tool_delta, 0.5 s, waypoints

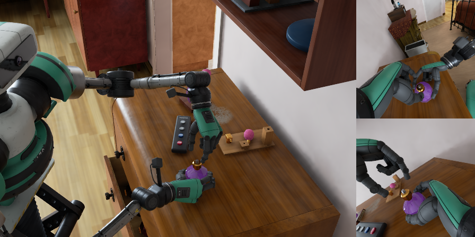R 60 978 940, 24 39 89, 97 -1 -26, 66, tips 15 6 124, 23 86 125, 6 88 125, -10 42 56, -22 42 51. L 60 892 945, -23 96 -15, -54 1 84, 30, tips 15 -16 125, 15 -78 126, 6 -43 76, -10 -40 66, -22 -39 59. Base. Camera 1020, 0 63 78, 100 0 0

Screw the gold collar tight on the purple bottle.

R500500500500500500485t501521498i499489499m500490498r500499501l500500500 L500500500500500500566t500528498i508473498m500437550r500500499l500500499 B500500500
